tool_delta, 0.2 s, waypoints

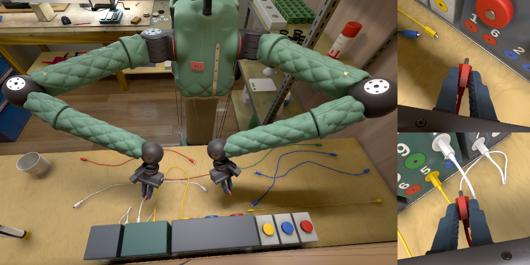R -213 796 223, -19 82 -54, -94 0 33, 15. L 143 797 248, 27 82 -51, -88 0 -47, 15. Base. Camera 1909, 1 82 57, 100 -2 0

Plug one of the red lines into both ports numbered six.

R488427565518500474485 L502523574481500526485 B501500500
